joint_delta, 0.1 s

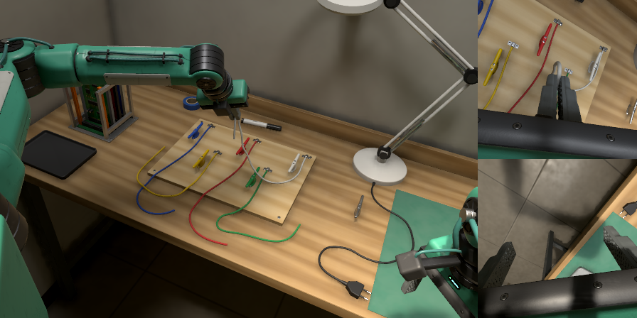R joints 100 15 -89 79 -81 95 -113, 633 -8 1069, 0 0 -100, 3 100 0, 110. L joints 106 87 -104 105 64 -72 -95, 566 618 1013, 44 31 -84, 83 -51 25, 4. Torso joints 613. Camera 256 -170 1581, 30 71 -64, 94 -34 6

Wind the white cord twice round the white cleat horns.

L492496514425495547355496
